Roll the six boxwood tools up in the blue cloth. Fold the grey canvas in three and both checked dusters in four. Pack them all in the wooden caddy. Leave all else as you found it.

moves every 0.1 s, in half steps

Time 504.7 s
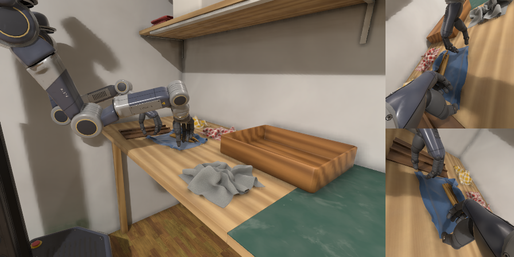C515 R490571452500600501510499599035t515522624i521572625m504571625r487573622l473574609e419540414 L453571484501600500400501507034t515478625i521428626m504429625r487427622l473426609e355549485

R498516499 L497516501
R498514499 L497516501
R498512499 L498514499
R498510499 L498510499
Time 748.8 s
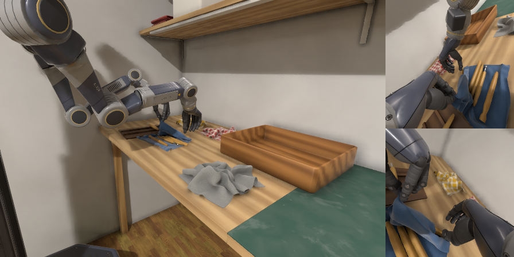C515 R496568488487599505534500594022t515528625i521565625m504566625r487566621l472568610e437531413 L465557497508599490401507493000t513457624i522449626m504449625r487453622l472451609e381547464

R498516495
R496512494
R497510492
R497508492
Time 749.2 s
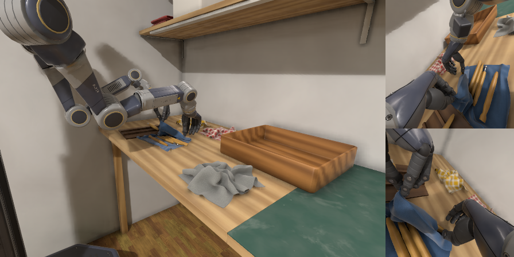C515 R496571487487599505534500594022t515528625i521565625m504566625r487566621l472568610e436533411 L465558497508599490401507493000t513457624i522449626m504449625r487453622l472451609e381547464

R495506491
R495508491
R497508492
R496506494
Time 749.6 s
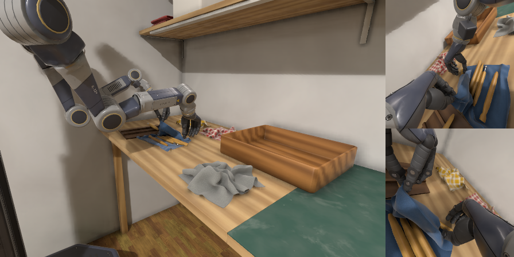C515 R495573485487599505534500594022t515528625i521565625m504566625r487566621l472568610e436534410 L465558497508599490401507493000t513457624i522449626m504449625r487453622l472451609e381547464

R498504495
hold
hold
hold
R497498496t500505500i500496500m500496501r500495500l500494500
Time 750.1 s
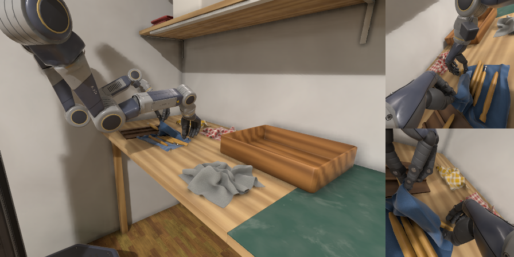C515 R495574485487599505534500594022t515528625i521565625m504566625r487566621l472568610e436534410 L465558497508599490401507493000t513457624i522449626m504449625r487453622l472451609e381547464

R498498495
R498500495t500505500i500496500m500495500r500495500l500494500
R498500495t500505500i500495500m500494500r500495500l500494500
Rt500505500m500494500r500495500l500494500
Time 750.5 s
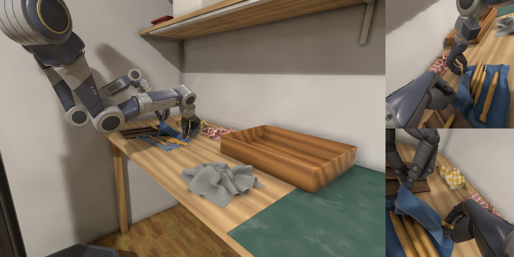C515 R495574484487599505534500594010t515535625i521560625m504559626r487559622l472560610e435535409 L465558497508599490401507493000t513457624i522449626m504449625r487453622l472451609e381547464

R497498496t499505500i500495500m500495500r500495500l500494500
R497500496t500502499i500499499m500498499r500494500l501496500
R498500495t501516494i500492497m501495497r500494500l501496500
R498500495t503529488i499485494m501491496
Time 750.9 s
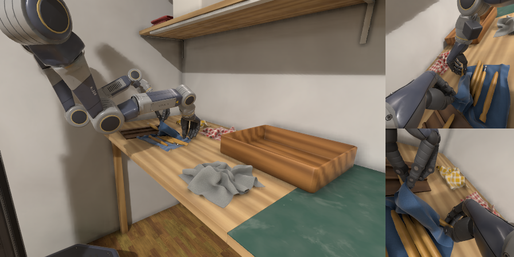C515 R495574483487599505534500594005t515538624i521558625m504556625r487552622l473554610e435535409 L465558497508599490401507493000t513457624i522449626m504449625r487453622l472451609e381547464

Rt504535482i499481492m501489495
Rt504533483
hold
hold
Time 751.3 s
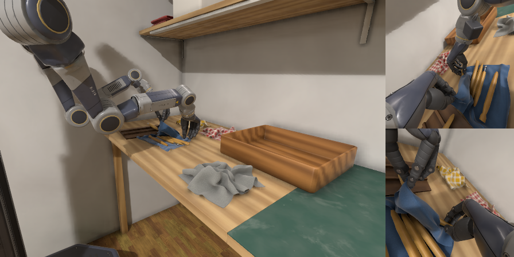C515 R495574483487599505534500594002t516540623i523558625m504557626r487551622l473553610e435535409 L465558497508599490401507493000t513457624i522449626m504449625r487453622l472451609e381547464

hold
hold
R501496498 L498500499
R504494497 L496502500
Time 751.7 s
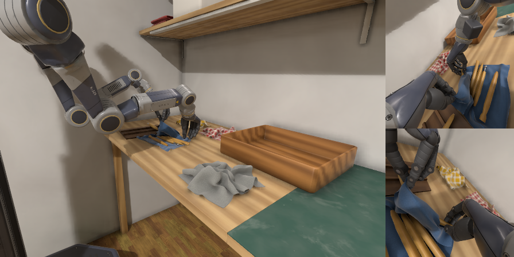C515 R495574483487599505534500594002t516540623i523558625m504557626r487551622l473553610e435535409 L465558497508599490401507493000t513457624i522449626m504449625r487453622l472451609e381547464

R506490496 L495504502
R507490495 L495504502
R510490494500500500500 L495506502
R510490494 L496506500
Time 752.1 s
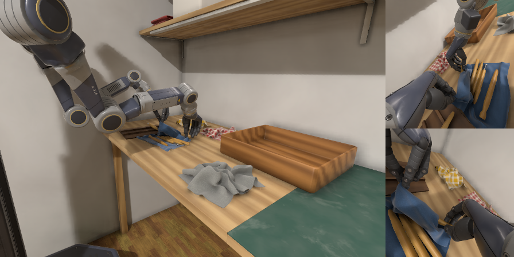C515 R497572482487599505534500594002t516540623i524558625m504557626r487551622l473553610e436534409 L464559498508599490401507493000t513457624i522448626m504449625r487453622l472451609e380547464

R511492492 L496506500
R511494492500502500500 L496504500
R513494491500504500500 L496504500
R516494490500504500500 L493504501
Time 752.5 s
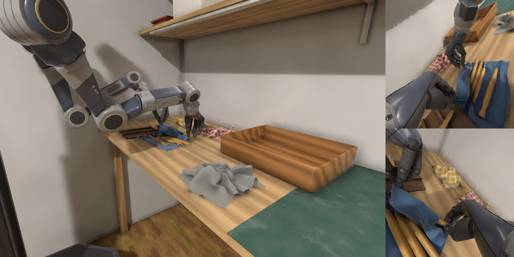C515 R500571481486599505536500593002t516540623i524558625m504557626r487551622l473553610e437534410 L463561498508599490401507493000t513457624i522448626m504449625r487453622l472451609e379547464

R517494488500504500500 L493506501
R518494486500506500500 L496504500
R515494487500506500500 L496504500
R514496489500504500500 L493504501
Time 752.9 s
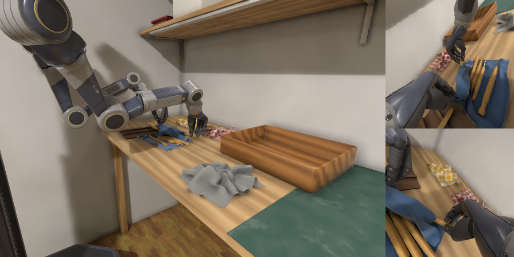C515 R503570479486599506539500592002t516540623i524558625m504557626r487551622l473553610e439533410 L463562498508599490401507493000t513457624i522448626m504449625r487453622l472451609e378547463

R512496490500504500500
R508496493 L496502500
R507498495
hold
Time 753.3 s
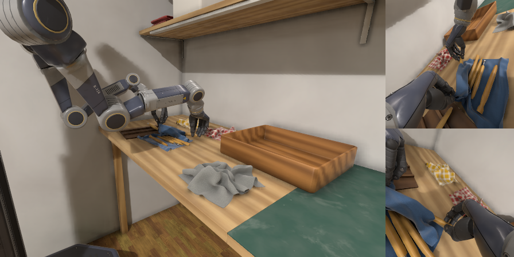C515 R505570478486599506540500592002t516541623i524558625m504557626r487551622l473553610e440533410 L462563498508599490401507493000t513457624i522448626m504449625r487453622l472451609e377548463

R502498496
hold
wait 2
R504498495
R507498495
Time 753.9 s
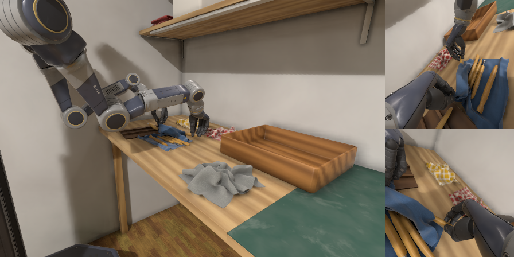C515 R505570478486599506540500592002t516541623i524558625m504557626r487551622l473553610e440533410 L462563498508599490401507493000t513457624i522448626m504449625r487453622l472451609e377548463

R510498494
R512500490
R512498490
R514498489
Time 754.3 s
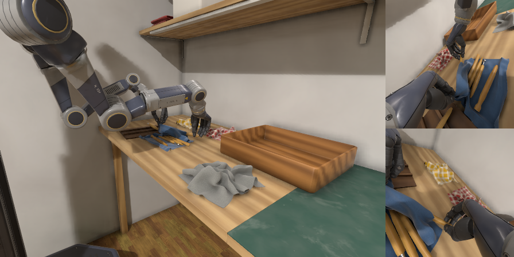C515 R507570477486599506540500592002t516541623i524558625m504557626r487551622l473553610e441533410 L462563498508599490401507493000t513457624i523448626m503448625r487453622l472451609e377548463

R514498489
R515500487
R517500488
R517498488501502498500
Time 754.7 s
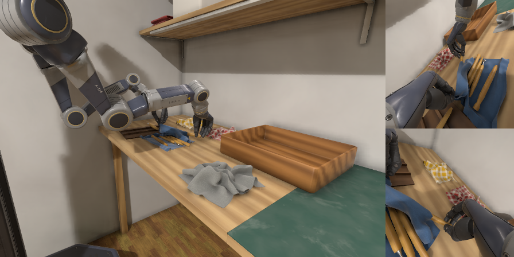C515 R509570475486599506540500592002t517541623i524558625m504557626r487551622l473553610e443532410 L463563498508599490401507493000t513456624i523447626m503448625r487453622l472451609e377548463

R517498488
R517498488t502530484i496480491
R516498490
R513498491
